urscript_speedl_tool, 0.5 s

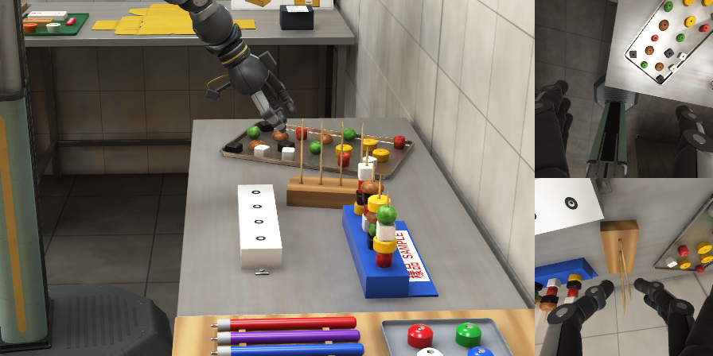R 28 546 1681, 56 83 3, 6 -7 100, 24, tips 0 -22 145, 23 106 125, 0 20 147, -23 33 146. L -41 312 2143, 0 100 0, 19 0 -98, 126, tips 0 76 145, 23 -74 147, 0 -74 147, -23 -74 147. Base. Camera 717, 0 37 93, 100 0 0

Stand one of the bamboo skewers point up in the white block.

speedl(in_tool([0.034, -0.005, 0.073, 0.00, 0.00, 0.00]), a=5) # right
rq_move(206) # right
set_thumb([0.000, 0.000, 0.000]) # right
set_index([0.000, 0.000, 0.000]) # right
set_middle([0.000, 0.000, 0.000]) # right
set_ring([0.000, 0.000, 0.000]) # right
speedl(in_tool([0.001, 0.000, 0.000, 0.00, 0.00, 0.00]), a=5) # left
rq_move(0) # left
set_thumb([0.000, 0.000, 0.000]) # left
set_index([0.000, 0.000, 0.000]) # left
set_middle([0.000, 0.000, 0.000]) # left
set_ring([0.000, 0.000, 0.000]) # left
set_base([0.000, 0.000, 0.000])
